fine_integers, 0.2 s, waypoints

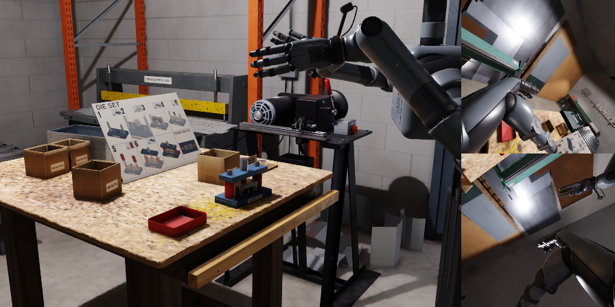R 497 -170 488, 90 -6 43, 6 100 1, 96, tips 17 -13 122, 29 106 123, 6 107 125, -13 40 66. L 456 314 450, 80 -57 -16, -56 -82 11, 96, tips 17 13 122, 29 -106 124, 6 -107 125, -18 -107 121. Base. Camera 313 1459 499, 20 -95 -24, -98 -21 0
49716,-16996,48771,427,11302,-436,9600,1684,-1293,12186,2906,10604,12347,560,10710,12458,-1311,4020,6647,45552,31361,44961,20295,-5283,16579,9600,1684,1264,12196,2906,-10595,12350,560,-10687,12460,-1799,-10704,12098,0,0,0

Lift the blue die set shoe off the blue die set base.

53706,-20823,46175,5659,13573,2525,9600,1682,-1267,12195,2905,10594,12350,560,10697,12462,-1304,4020,6639,45628,31355,44932,20295,-5281,16580,9600,1683,1261,12197,2905,-10594,12350,560,-10686,12460,-1800,-10705,12098,-2,-1,0
